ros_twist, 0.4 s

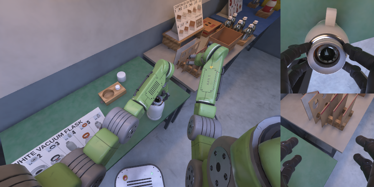R 635 -442 331, 62 -27 -73, -40 -92 0, 100, tips 19 -58 146, 18 58 147, -18 58 146, -18 -58 146. L 493 -169 195, 0 0 -100, 23 -97 0, 52, tips 19 33 146, 18 -35 145, -18 -37 146, -18 34 146. Base. Camera 98 -9 847, 57 -8 -82, -14 -99 0

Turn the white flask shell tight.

right_twist: {linear: {x: 0.000, y: 0.000, z: 0.000}, angular: {x: 0.00, y: 0.00, z: 0.00}}
right_gripper: {position: 0.100}
right_thumb: {thumb_x: 0.000, thumb_y: 0.000, thumb_z: 0.000}
right_index: {index_x: 0.000, index_y: 0.000, index_z: 0.000}
right_middle: {middle_x: 0.000, middle_y: 0.000, middle_z: 0.000}
right_ring: {ring_x: 0.000, ring_y: 0.000, ring_z: 0.000}
left_twist: {linear: {x: 0.000, y: 0.001, z: -0.005}, angular: {x: 0.00, y: -0.01, z: -0.91}}
left_gripper: {position: 0.038}
left_thumb: {thumb_x: 0.002, thumb_y: 0.025, thumb_z: 0.004}
left_index: {index_x: 0.000, index_y: -0.036, index_z: 0.007}
left_middle: {middle_x: 0.000, middle_y: -0.033, middle_z: 0.009}
left_ring: {ring_x: 0.000, ring_y: 0.033, ring_z: 0.009}
cmd_vel: {linear: {x: 0.000, y: 0.000}, angular: {z: 0.000}}
